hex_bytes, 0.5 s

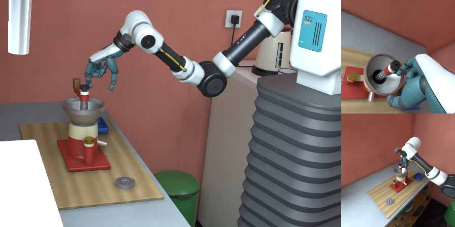R -179 466 1542, 0 100 0, -100 0 8, 32, tips 15 13 124, 16 77 125, 6 44 74, -10 41 66, -21 39 60. Base. Camera 714, 3 33 94, 100 -8 0

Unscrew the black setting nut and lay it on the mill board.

90AA1D8157FE7F386FA7A8008008007F48137FF8008008008008008008008008008007FC801
